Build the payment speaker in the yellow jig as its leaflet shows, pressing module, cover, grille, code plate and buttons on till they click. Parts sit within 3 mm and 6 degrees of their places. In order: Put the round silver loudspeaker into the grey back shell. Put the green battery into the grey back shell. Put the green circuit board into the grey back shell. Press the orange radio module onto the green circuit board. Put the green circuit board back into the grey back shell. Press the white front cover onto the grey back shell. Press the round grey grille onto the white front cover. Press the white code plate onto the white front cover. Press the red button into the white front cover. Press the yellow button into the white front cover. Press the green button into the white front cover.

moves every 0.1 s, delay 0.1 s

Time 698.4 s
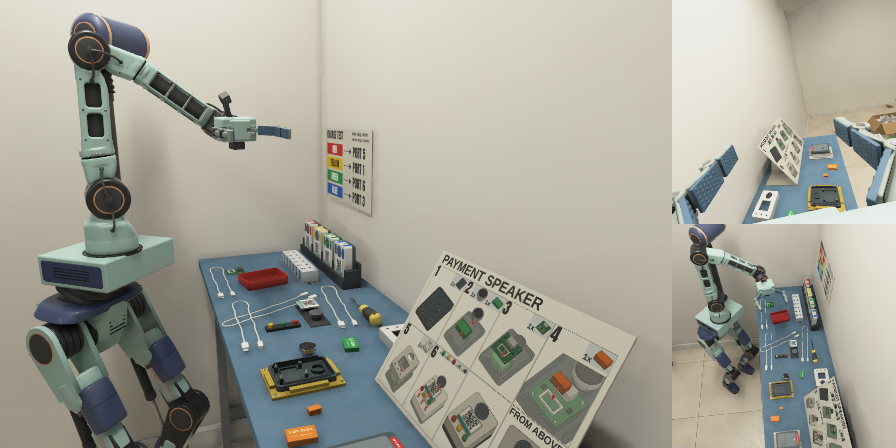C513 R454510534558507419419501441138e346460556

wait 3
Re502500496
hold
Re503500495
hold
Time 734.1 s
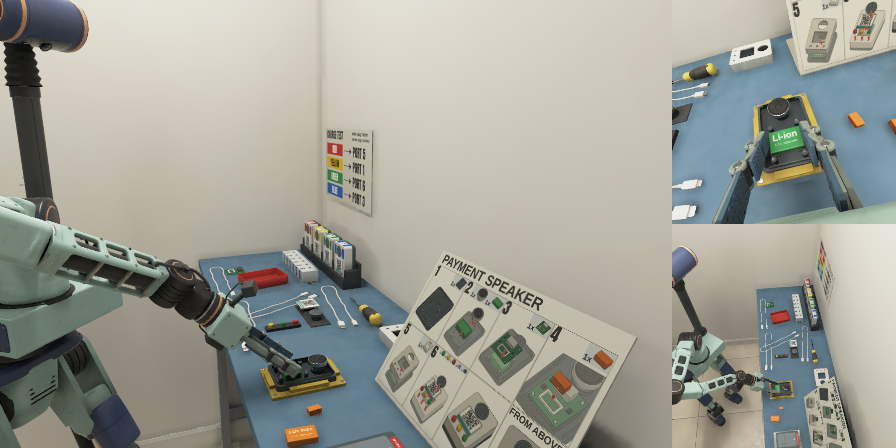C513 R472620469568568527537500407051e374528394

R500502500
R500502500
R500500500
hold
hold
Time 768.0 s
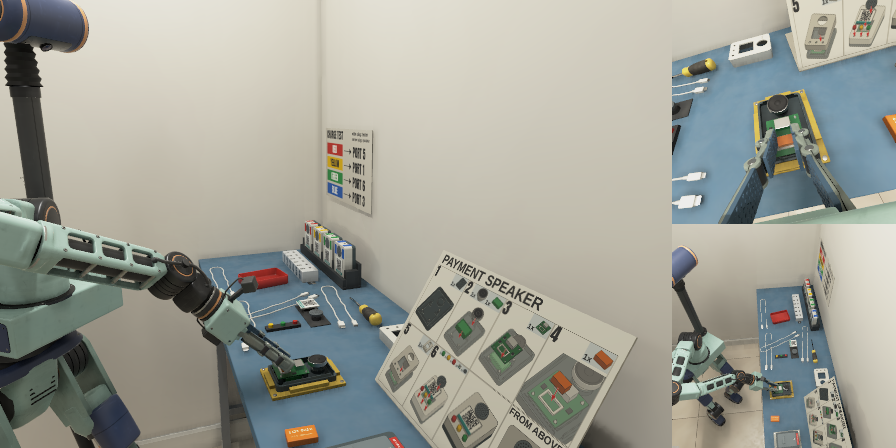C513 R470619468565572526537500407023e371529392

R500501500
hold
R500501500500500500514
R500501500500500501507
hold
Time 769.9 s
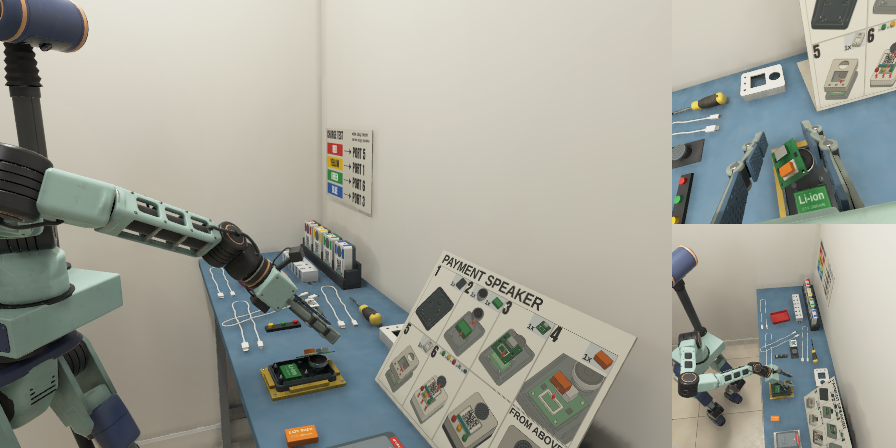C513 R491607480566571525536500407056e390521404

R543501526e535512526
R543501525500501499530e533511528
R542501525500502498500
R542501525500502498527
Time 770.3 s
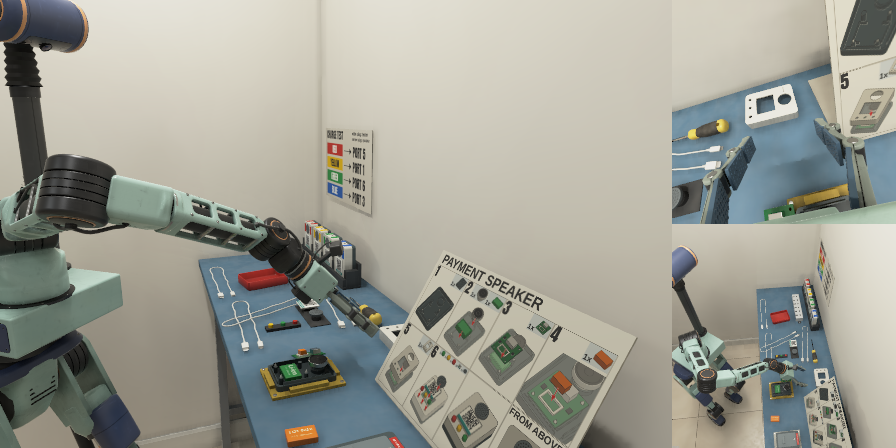C513 R513607492567570524534501406100e407525416

R543503525
R542506524501501499531e526518533
R539512522e523523531
R532518517500502499500e520525529
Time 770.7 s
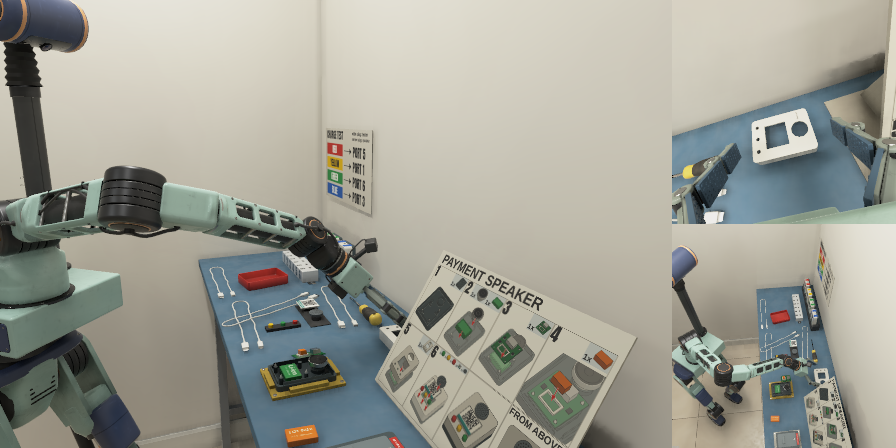C513 R530608502568569524532501405132e420531431

R521522511
R511523505
R505516500
R502510500
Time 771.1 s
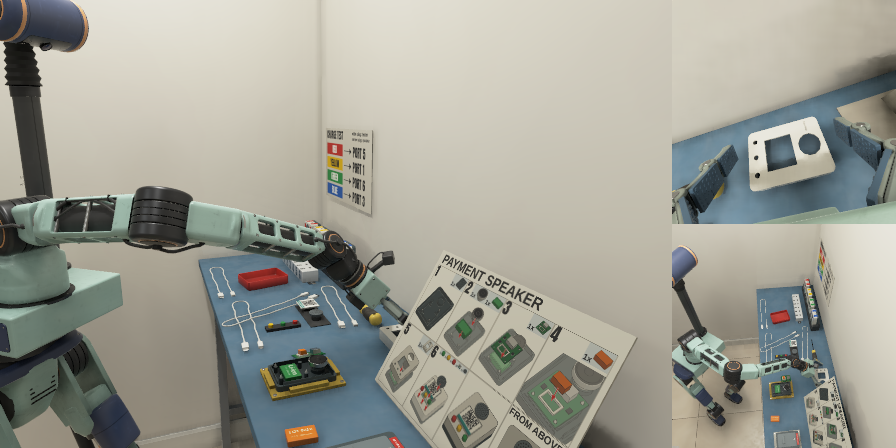C513 R541618508569569523531501405138e427540440

R500504500500500499500
hold
hold
R500501499
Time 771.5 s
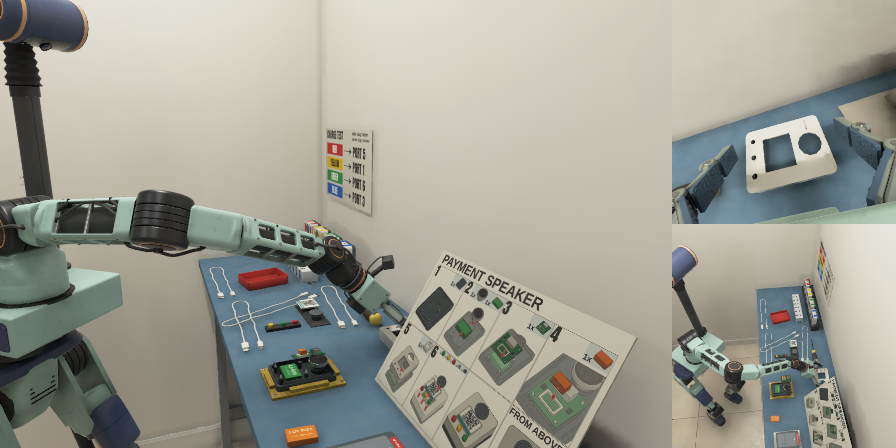C513 R541619508569568523531500405138e427541441

hold
hold
hold
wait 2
R498506502
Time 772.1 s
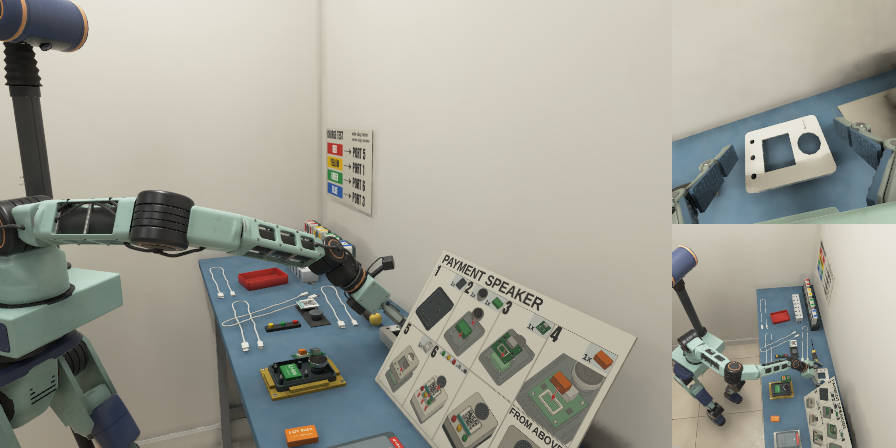C513 R541619507569568523531500405138e427541441

R497512503500499500500
R498514503e501511500
R499513501
R500509500
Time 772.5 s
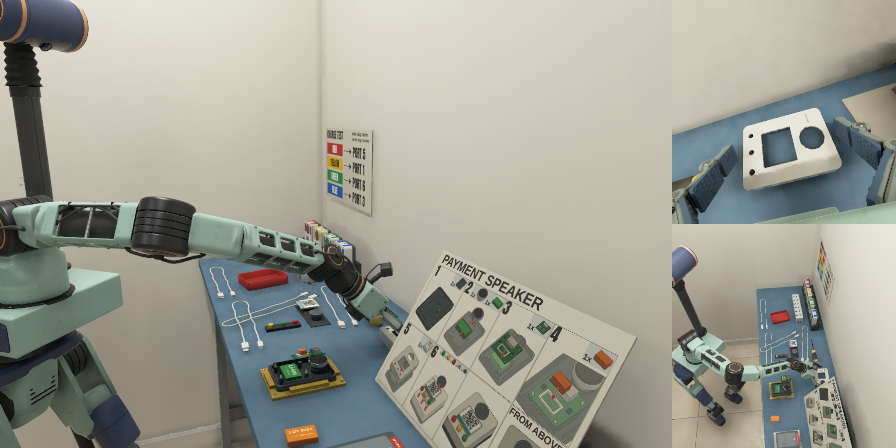C513 R540624509569568523532500405138e427544441

R500506500
hold
hold
hold
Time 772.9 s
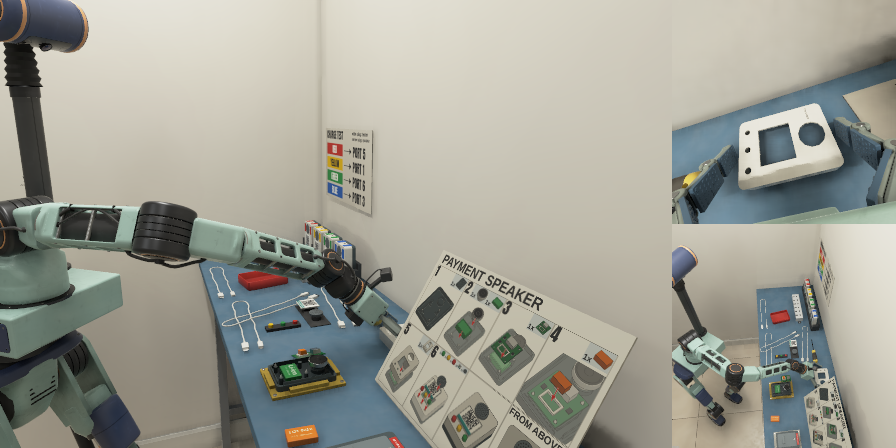C513 R540626508569568523532500405138e428546441

R500500500500499500460
R500500500500499500460
R500500499500500500460
R500500500500501500460
R500500500500500500490
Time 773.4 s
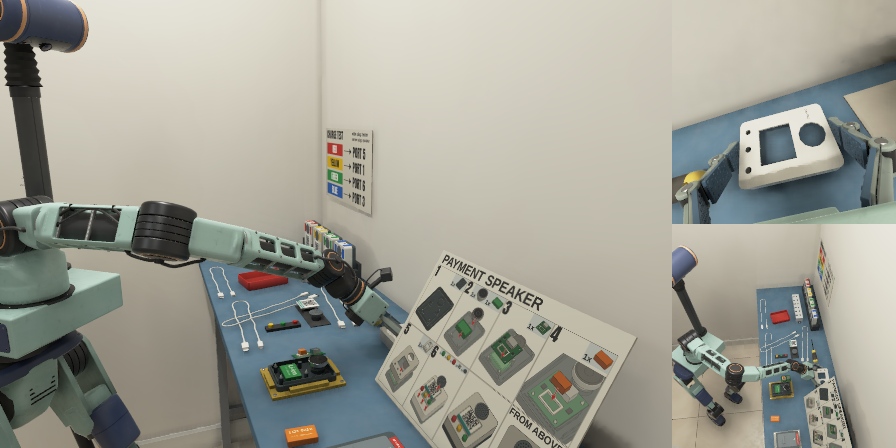C513 R540626508569568524533500406124e428546441

R500500501500500500490
R500500499500500500490
R500500500
hold
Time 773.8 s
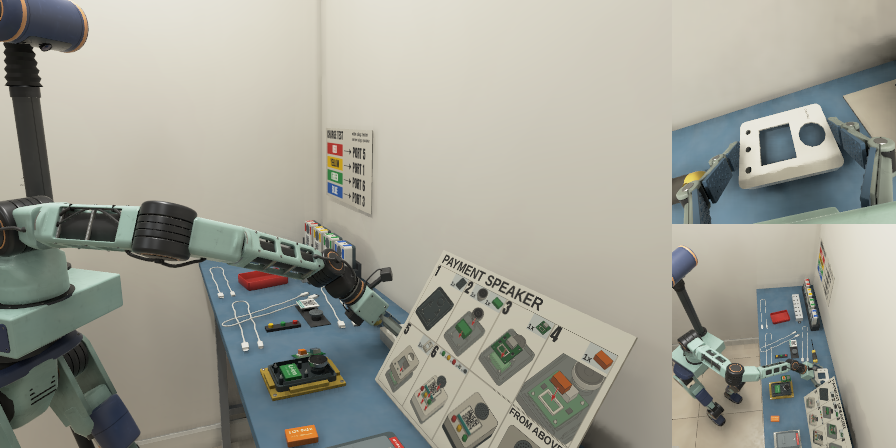C513 R540626508569568524532500405124e428546441

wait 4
R500500500500500500514
hold
hold
hold
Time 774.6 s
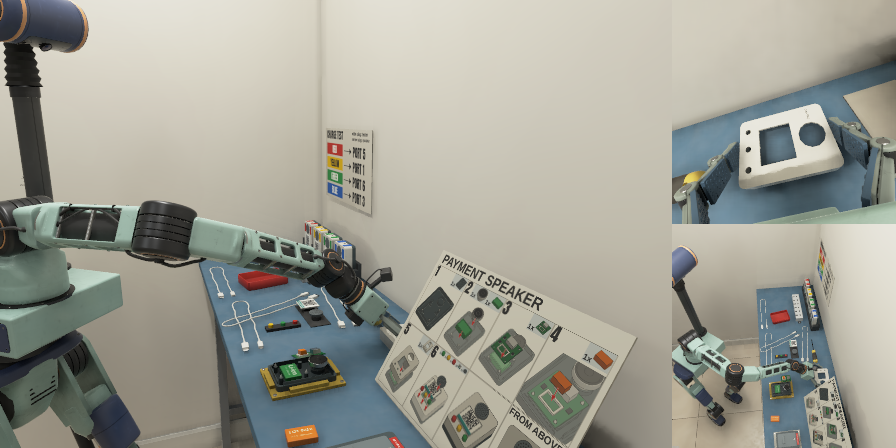C513 R540626508569568524533500405130e428546441

hold
hold
R500493500
R499484500
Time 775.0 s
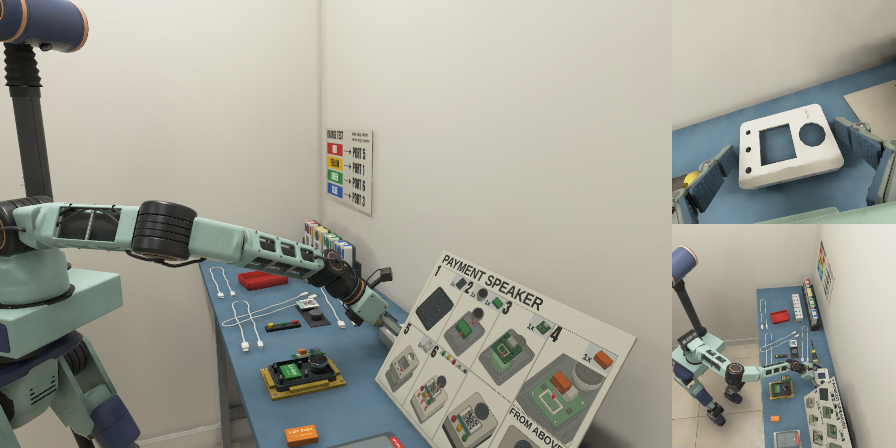C513 R540626508569568524533500405138e428546441

R496474499498500500500e496483495
R490468498496499499500e494477492
R476468495495499499500e489471485
R462473492494499499476e484467480
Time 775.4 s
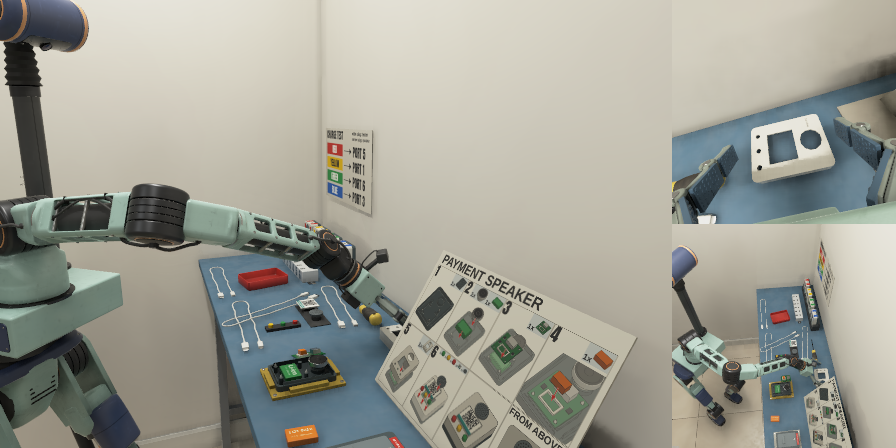C513 R538616508569568522533497406138e426538439

R454483490493499498500e481471477
R450492489492498498460e481477478
R449497489492498499460e482482480
R449500489492499499460e483484482
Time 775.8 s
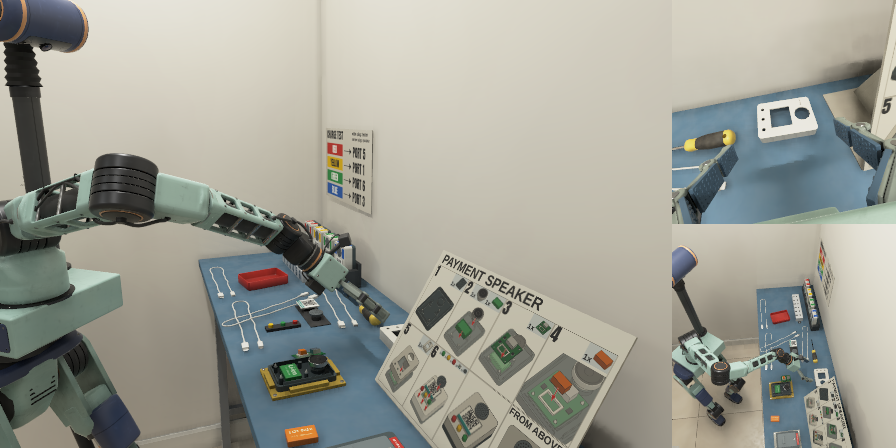C513 R516608504571569516535485407137e418526429

R449503489492499499460e485486485
R449505489492498498460e486488487
R454510489493499499460e490495490
R459516491494499499460e495502493
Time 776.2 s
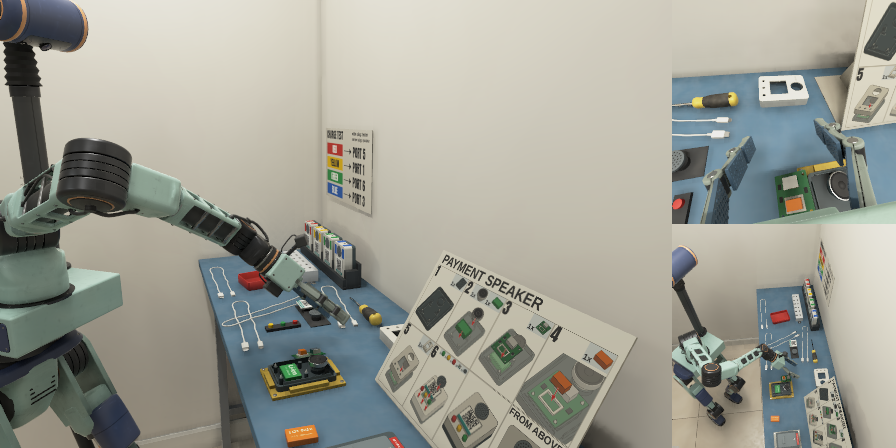C513 R496608500573568510536475410093e411520423

R472520494496499499463e501509497
R484522497497500500500e506514500
R494518499
R498511500
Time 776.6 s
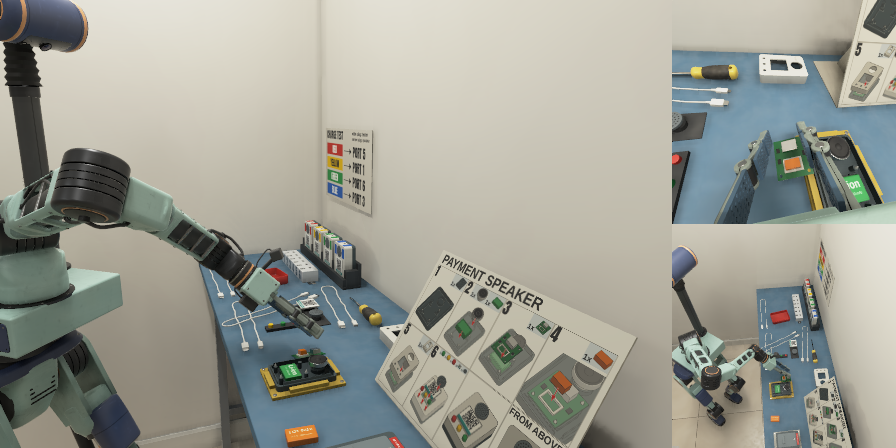C513 R482617497574568506537468413042e410524420

hold
R500501500
hold
hold
R502502499499500500500
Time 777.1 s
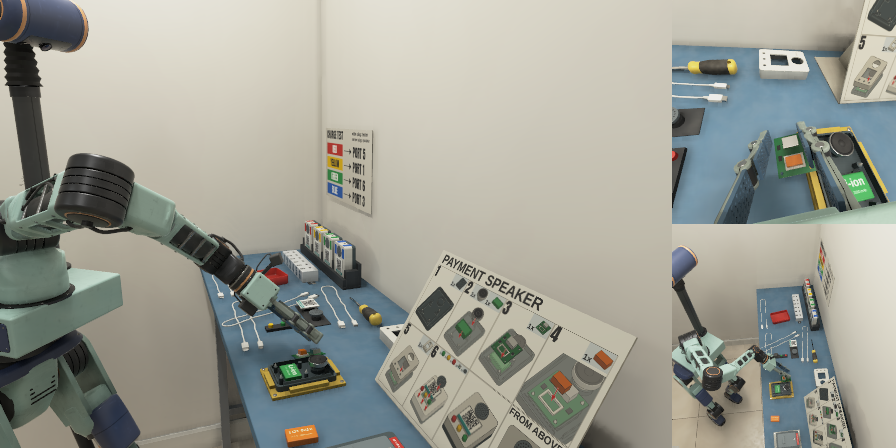C513 R482619497573568506537468413042e411526420

R503504497
R503506496499501500500
R502506496
R501507497499501500500
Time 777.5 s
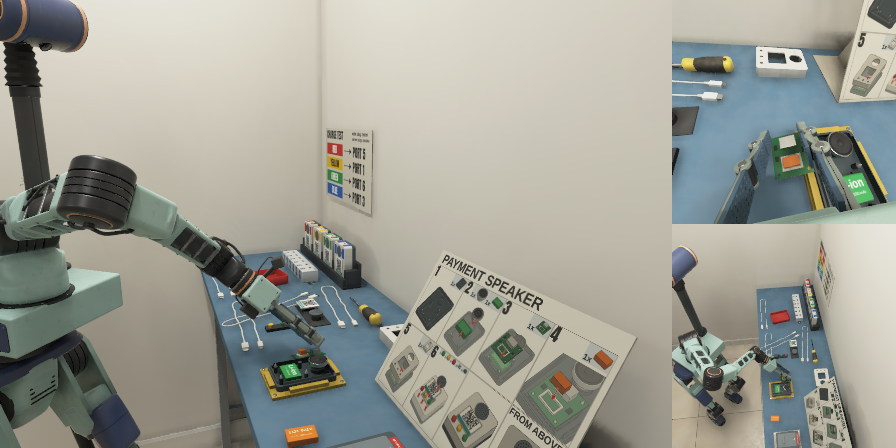C513 R483620496573568505536467413042e412526421

R501506497
R501504498
R500503499
hold
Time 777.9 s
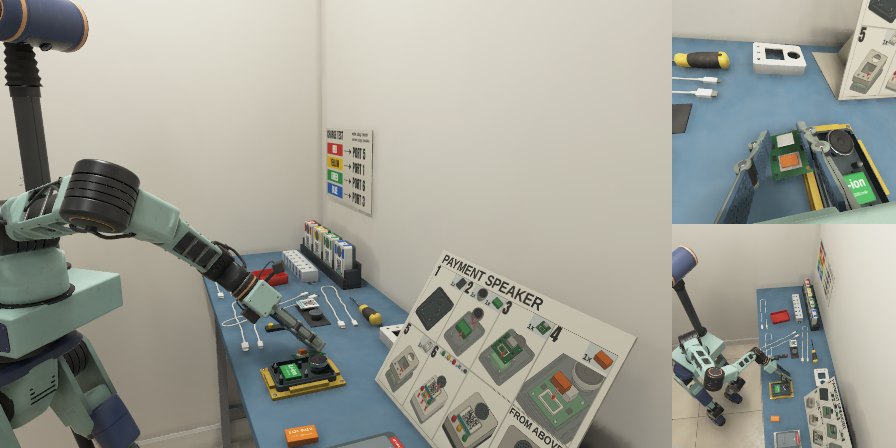C513 R484623495573568503535466413042e412528421

hold
R500500500500500500460
R500500500500500500460
R500500500500500500460
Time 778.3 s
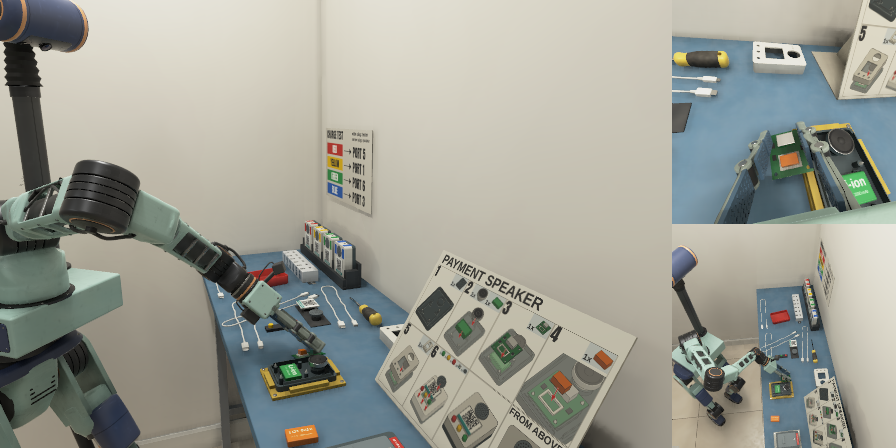C513 R484623495573568503535466413041e413528421

hold
hold
hold
hold
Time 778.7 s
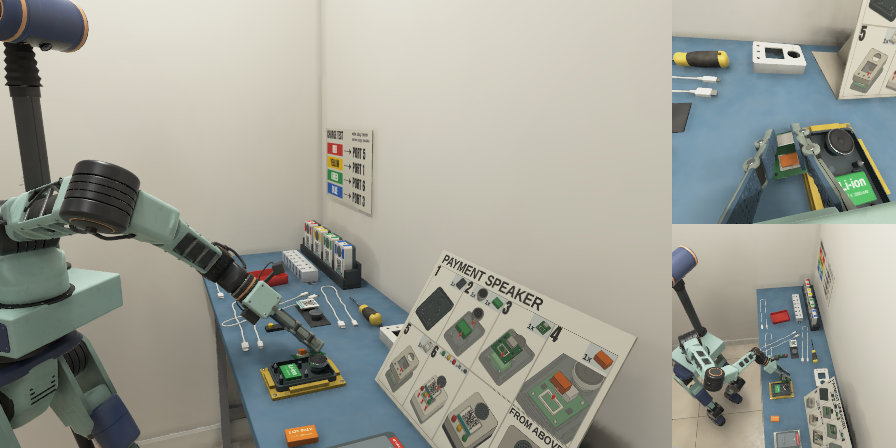C513 R484623495573568503535466413025e413528421

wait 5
R500494501e498497498
R500487500e495492497
R499477496503500501500e486481491
R497469490508500503500e473474481
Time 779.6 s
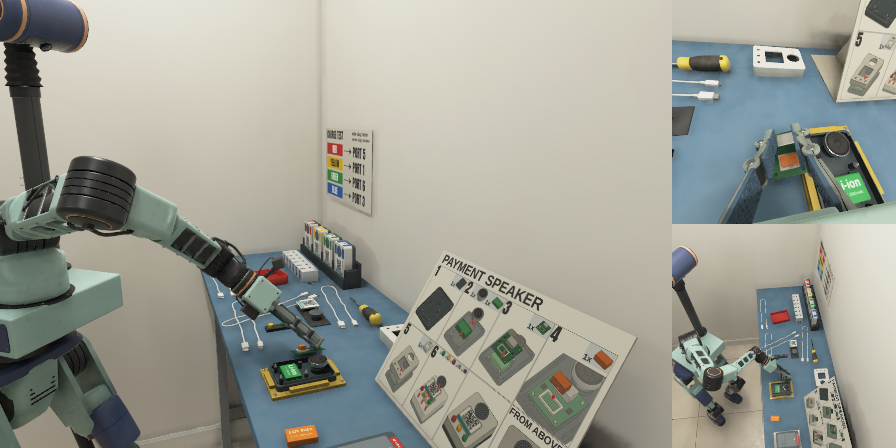C513 R483619495573568504536467413025e412527421

R493471475512499505500e455474466
R490479460514499505500e442480458
R489491454515499505500e441490460
R490503458513499505500
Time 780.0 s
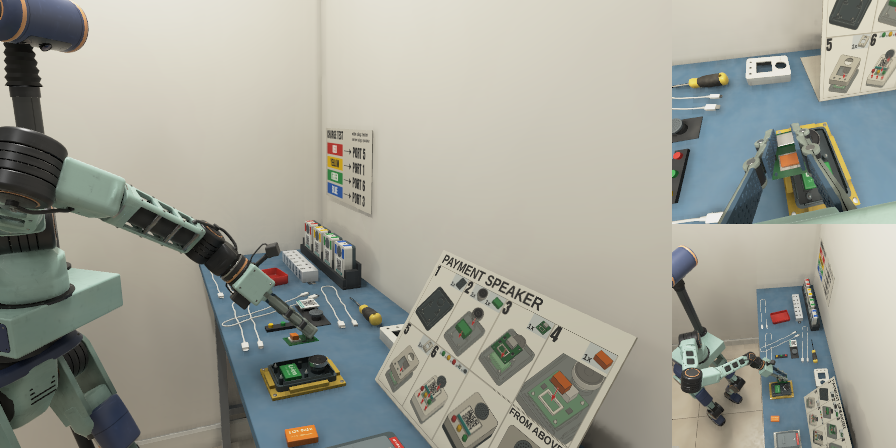C513 R480609482569571516537485408025e394516409

R493512469510500503500
R495517480506500502500
R498515491503500501500
R500511497
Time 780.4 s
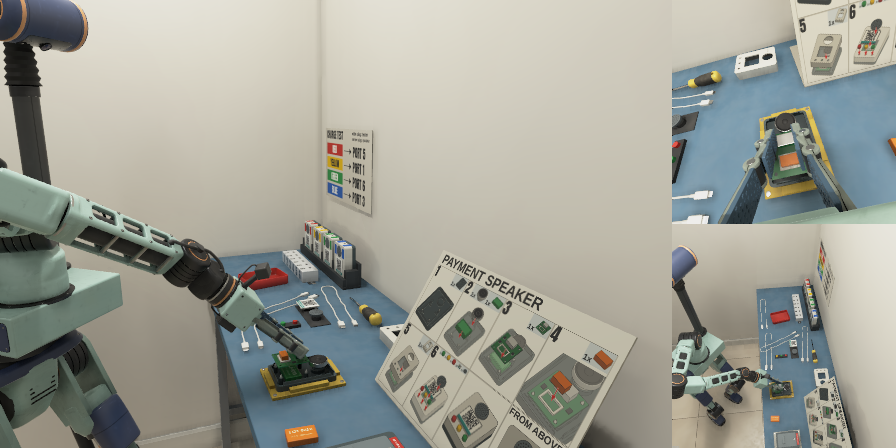C513 R476614471565571527538499408025e378518399

R500505500
hold
hold
R500501500
R501502500
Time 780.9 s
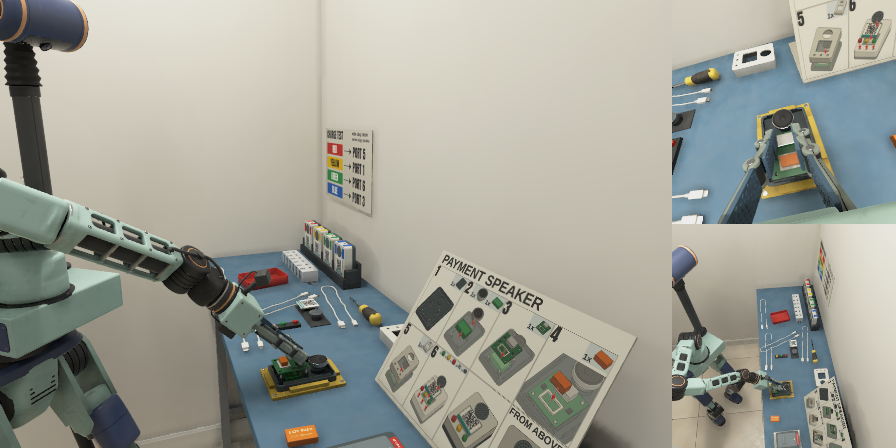C513 R476616471565571527538500408025e378521398

R501502500
R501503500
R500504500
R500504500
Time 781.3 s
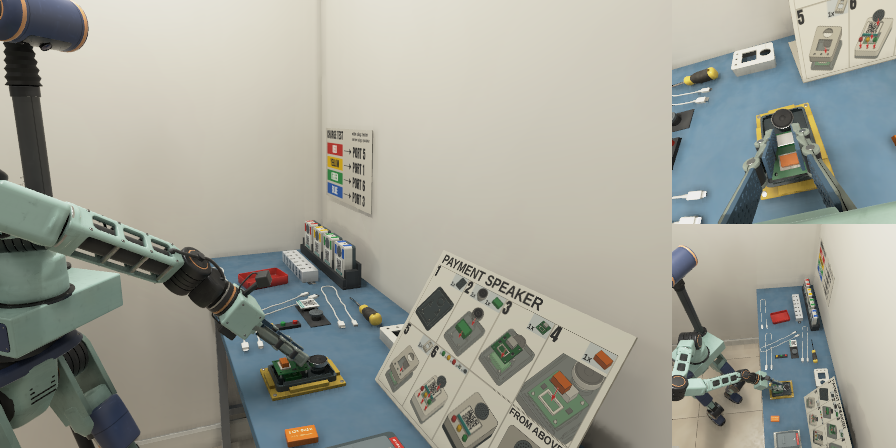C513 R477617471565571527538500408025e378522397

R500503500
R500502499
R500502499
R500503500
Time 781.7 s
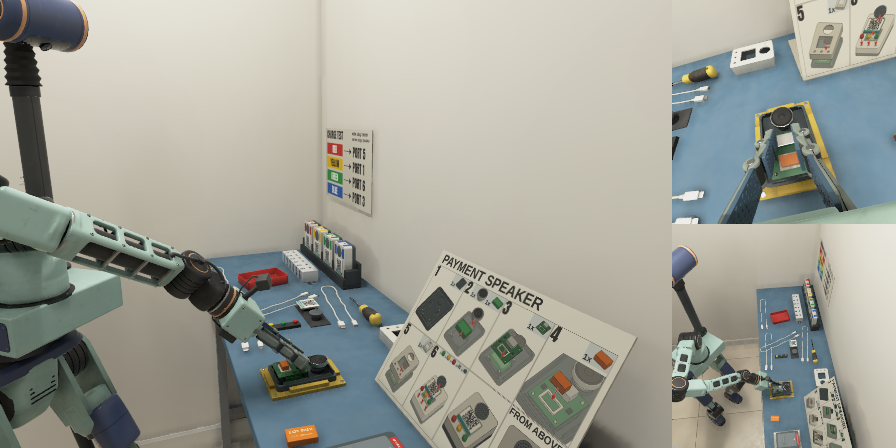C513 R477618470565571527538500408025e379524397

R500503500
R500503500
R500500500
hold
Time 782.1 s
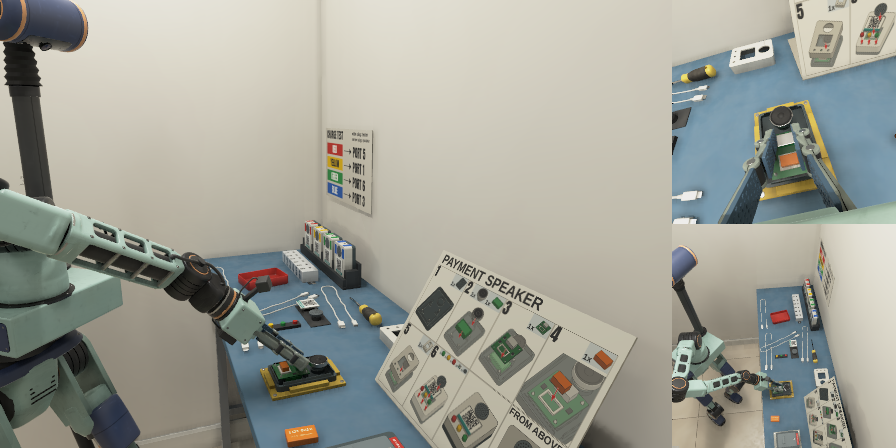C513 R477619470565571527538500408025e379524397

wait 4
R500500500500500500514
R500500500500500501509
hold
R500500500500500500500
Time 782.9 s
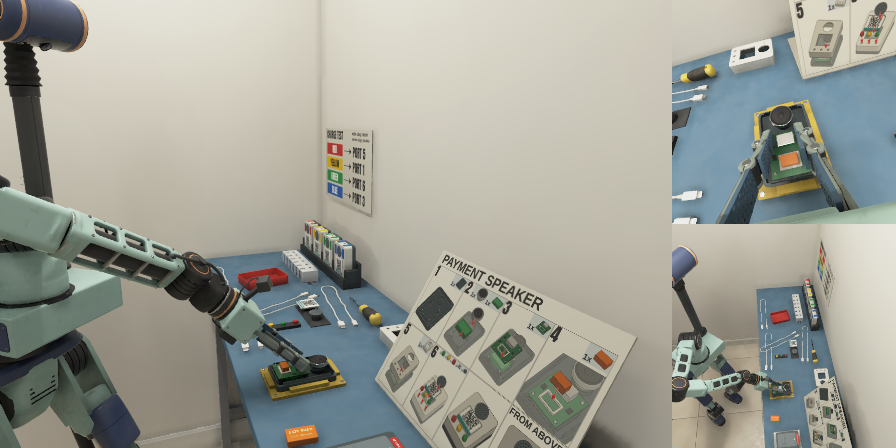C513 R477619470565571527538500408034e379524397

hold
hold
R500490500
R501479502
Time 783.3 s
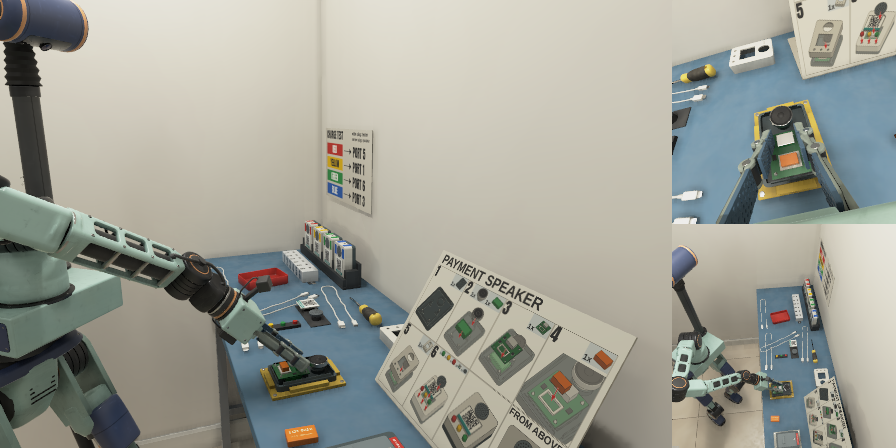C513 R476619470565571527538500408034e379524397

R509476507
R520479513500501500517
R532486521
R539492526501501499535
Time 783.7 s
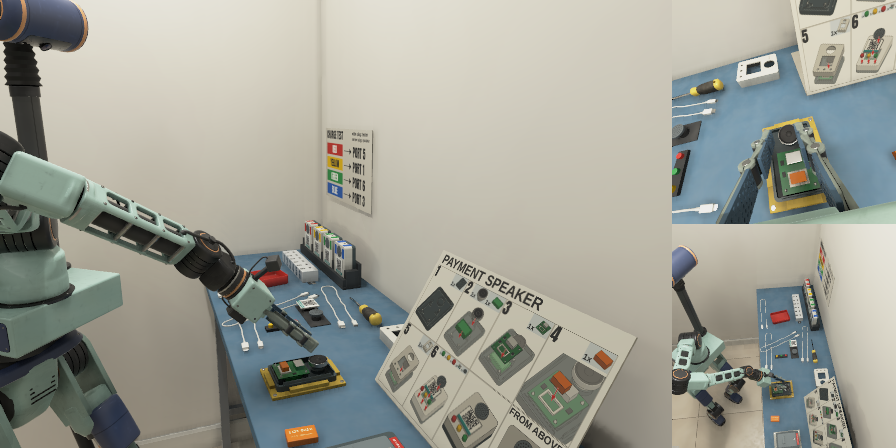C513 R483609474565571526537500407036e382514403

R544497528501502499500e539509523
R545499529500502499533e539511526
R544500529e537510529
R543500528500502499523
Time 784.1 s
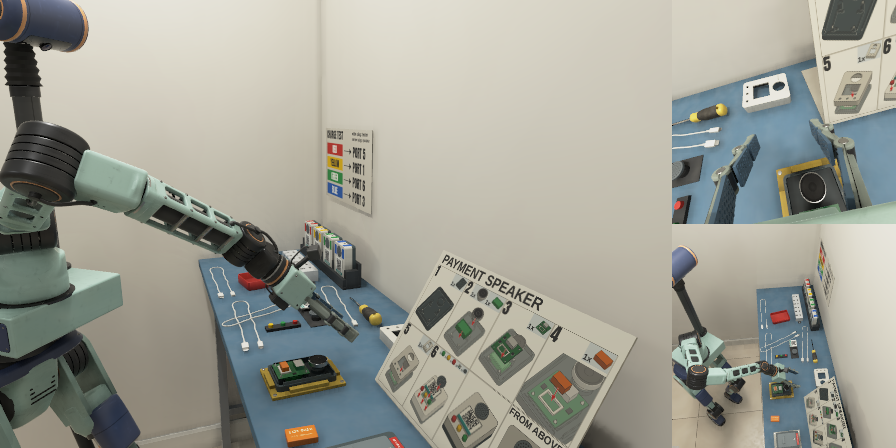C513 R503608486566570525536500407086e399515413

R544500528
R543502528500502499529
R544503529501502499500e530517535
R544506528501502499525e528522534
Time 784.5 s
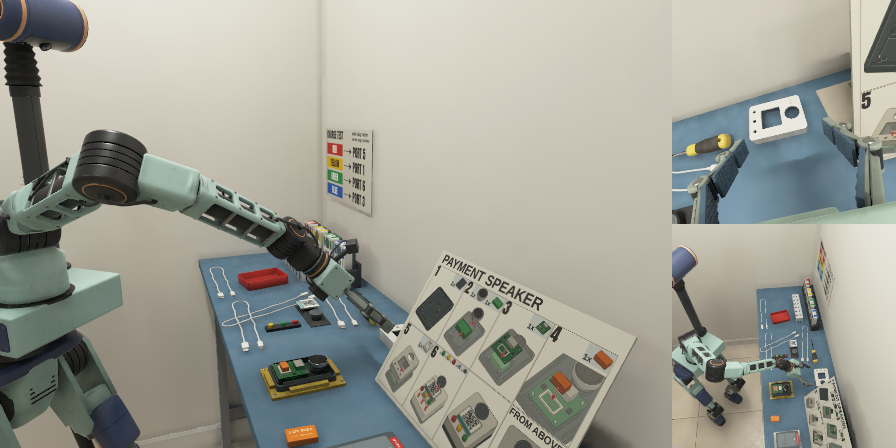C513 R520608496568570524534500406113e414518428

R540512524e525525533
R533518520500501499500e520526529
R523523513e515526521
R512524506500501499500e509522511
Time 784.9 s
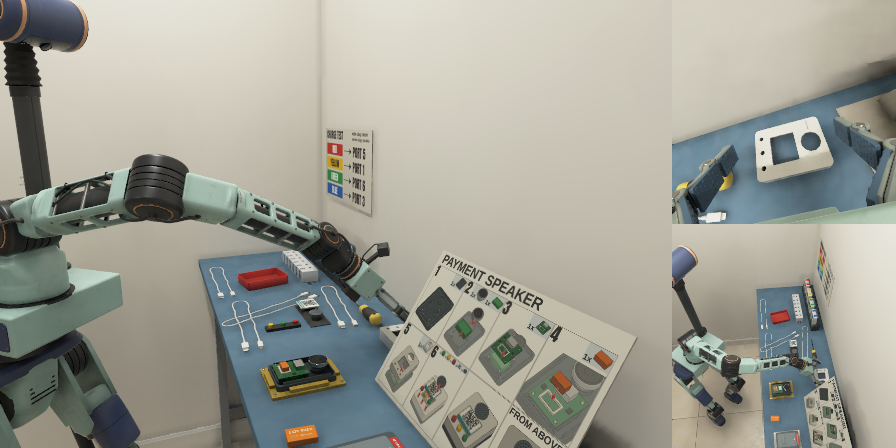C513 R539613508568569524532501405138e425528443

R505517501e505515504
R501510499
R500505499
hold
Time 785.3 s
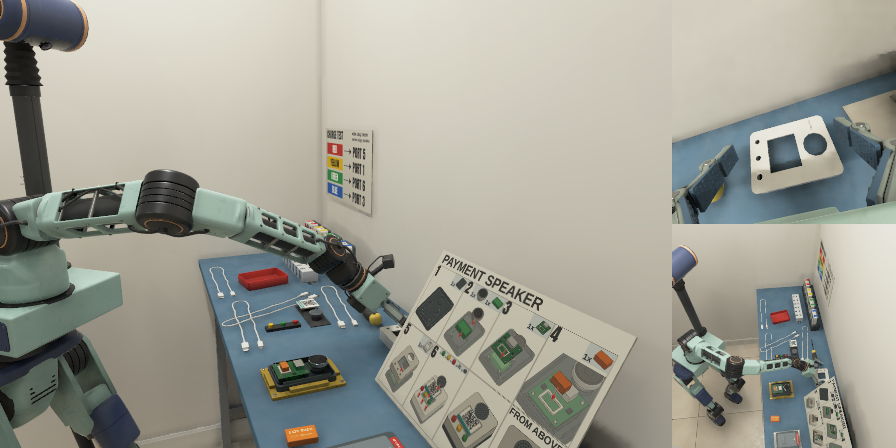C513 R541619509569568523531501405138e428534446

hold
hold
R499505497
R497511496500501500500
R498514497
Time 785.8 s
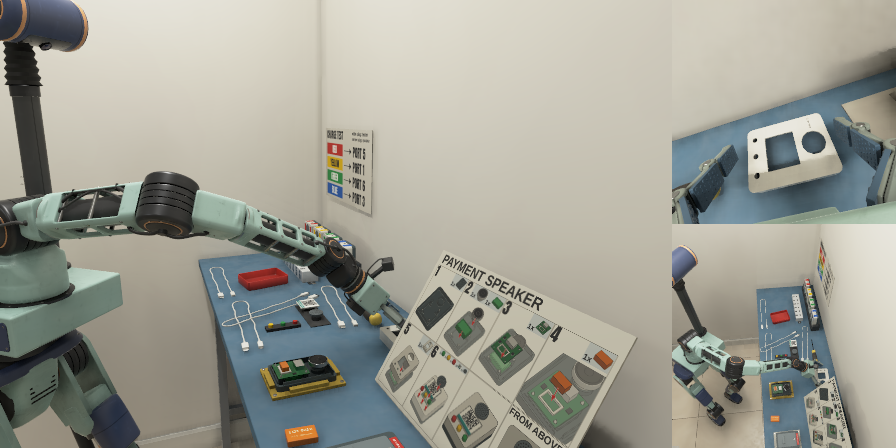C513 R541621508569568523531500405138e428535446

R499512499
R500509500
R500506501
hold
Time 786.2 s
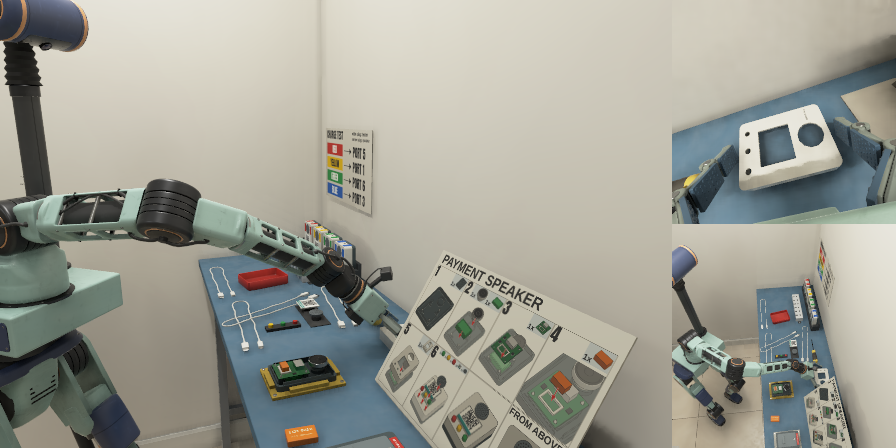C513 R540626508569568523530501405138e429538445

hold
hold
R500500499500500500460
R500500499500500500460
R500500500500500500460
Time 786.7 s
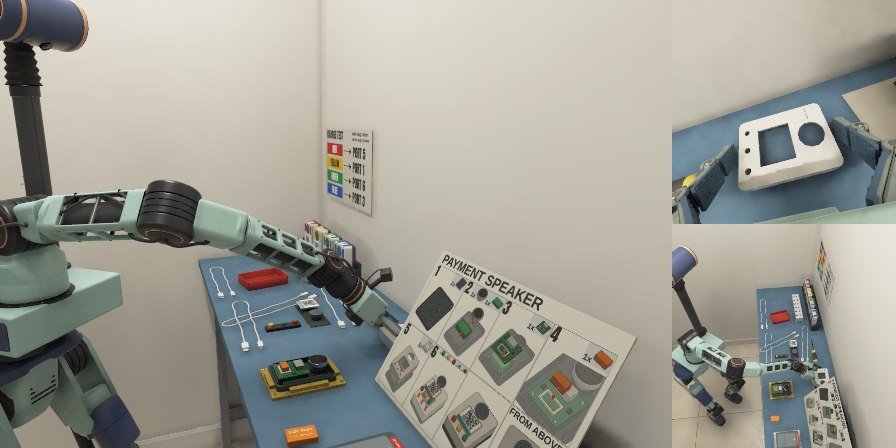C513 R540626508569568523530501405136e429539445

R500500500500500500460
R500500500500500500490
R500500500499500500490
R500500500499500500490
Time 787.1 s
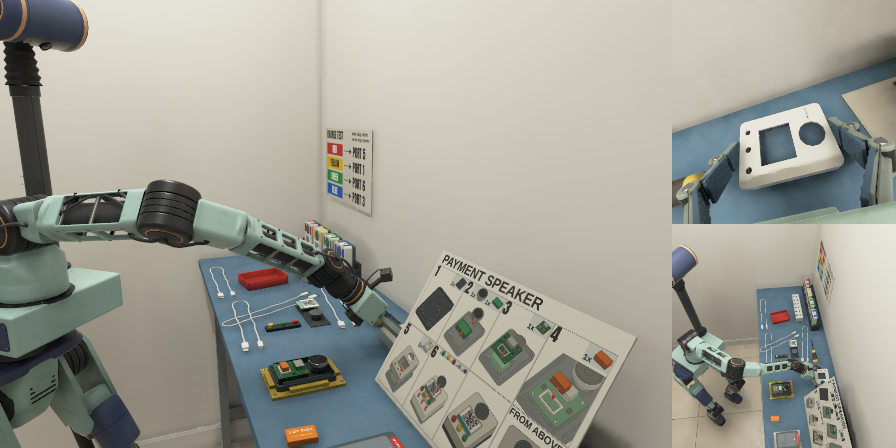C513 R540626508569568523530501405124e429539445

hold
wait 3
Re501498503
R500501501e500488509
Re502479519
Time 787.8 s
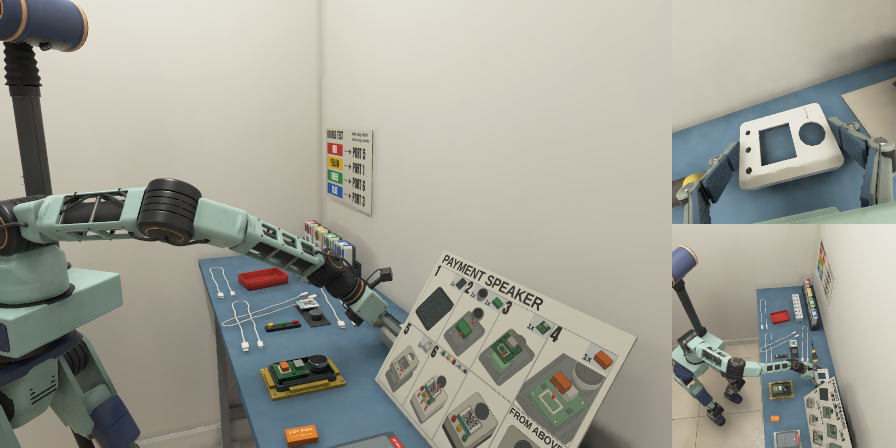C513 R540626508569568522530500405124e429538446

Re501477522
R500501501e501481522
R500501501500500499500e501484521
Re500485521
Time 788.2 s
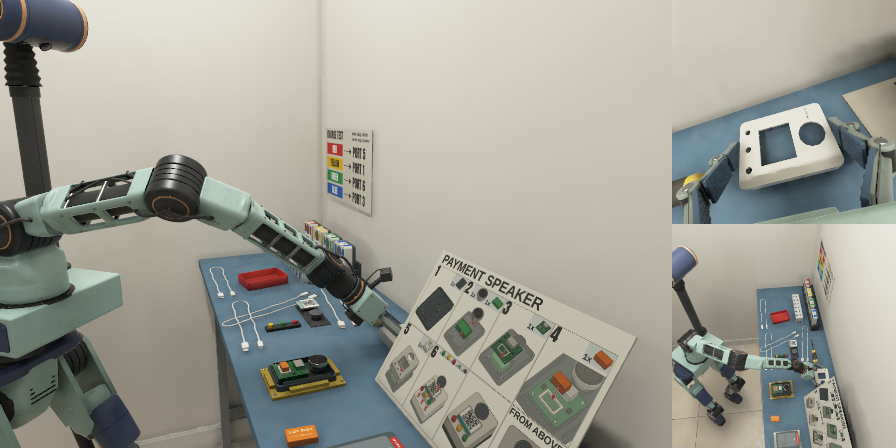C513 R540626508569568523530501405124e429530454

R500498501499500500500
R500493501
R500485501500498500500
R498478501500493500500
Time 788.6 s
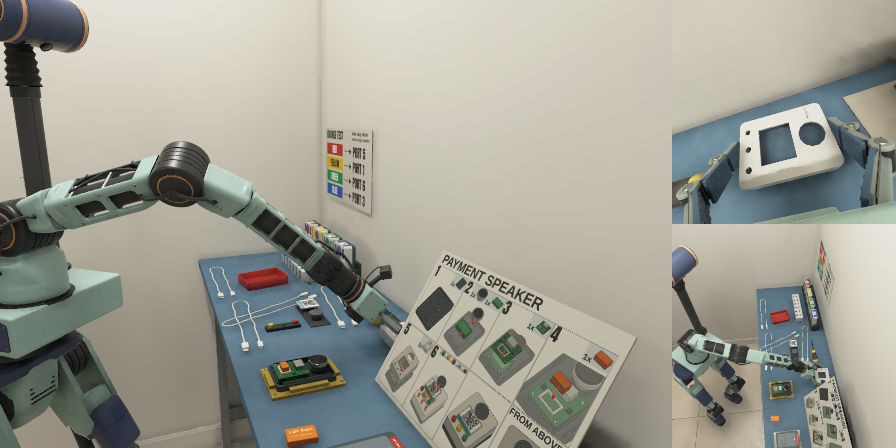C513 R540624508569568523531500405124e429524460

R494473502500488500500
R489469502500484500500
R483471502500483500500
R475479502500482500500
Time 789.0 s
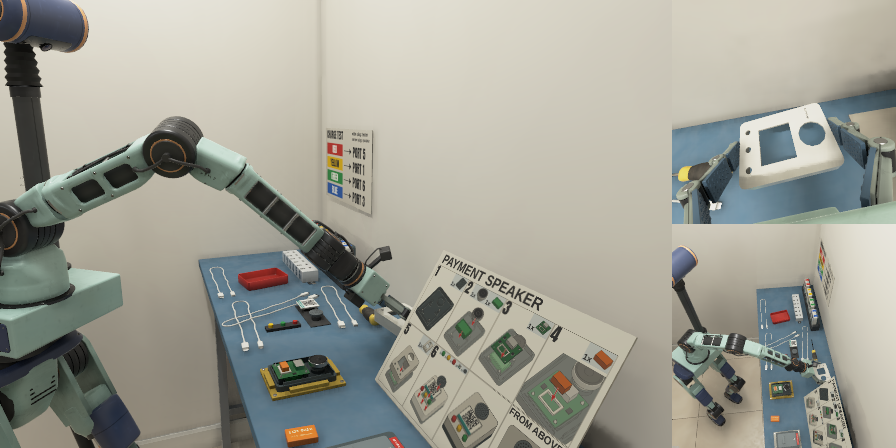C513 R537612509564568536549500413124e426512466

R470489501499482500500
R468495499500482500500
R469500497500482501500
R471501493500481501500e496499481
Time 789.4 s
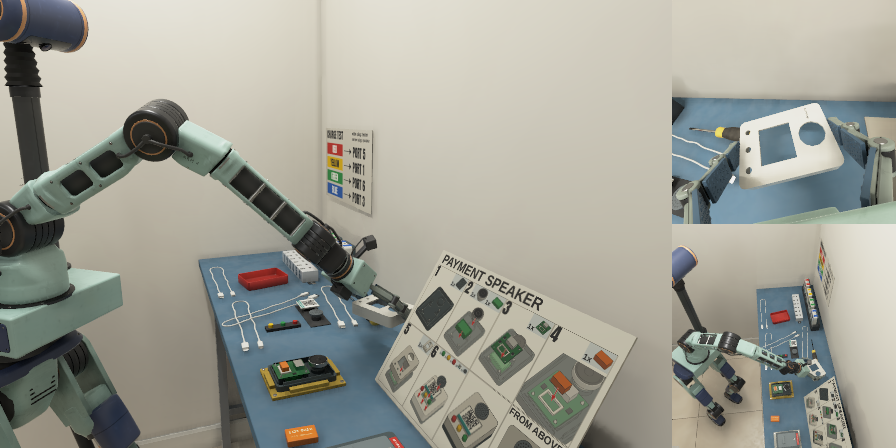C513 R524607509553568551569500428124e421505461

R473501488500481500500e497501481
R474501484500481500500e498503484
R476501483500482500500
R478501481500482501500
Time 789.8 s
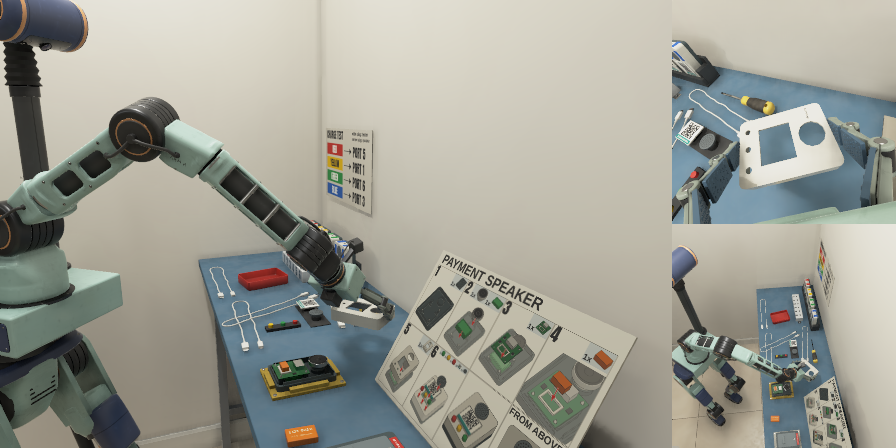C513 R512607504537568563587499450124e418504454

R479501479500482501500
R480502478500482500500
R480502478500482500500
R481501476500482500500
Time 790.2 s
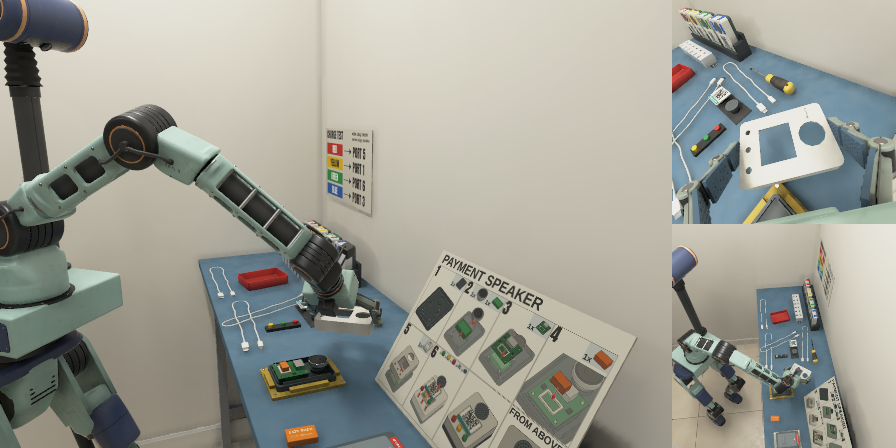C513 R502607495518568571597500475124e419507448

R481501475500482500500
R481501476500482500500
R480502475500482500500e508514502
R479503473500482501500e509514508
